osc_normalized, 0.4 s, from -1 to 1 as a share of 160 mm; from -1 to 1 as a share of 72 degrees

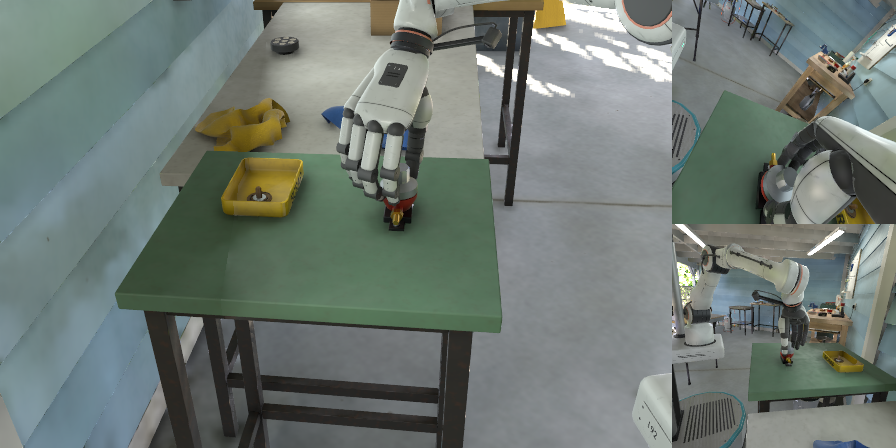R 412 -467 920, -1 0 -100, 61 79 0, 55, tips 21 27 176, 30 104 178, 5 102 178, -18 98 173, -39 101 155. Camera 602 472 1458, -8 -84 -54, -99 12 -4

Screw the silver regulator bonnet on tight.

[0.001, -0.003, 0.000, 0.000, 0.000, -0.160, 0.46, 0.008, 0.072, -0.012, -0.005, -0.050, -0.007, 0.001, -0.031, -0.008, 0.000, -0.013, 0.000, 0.000, -0.014, 0.000]
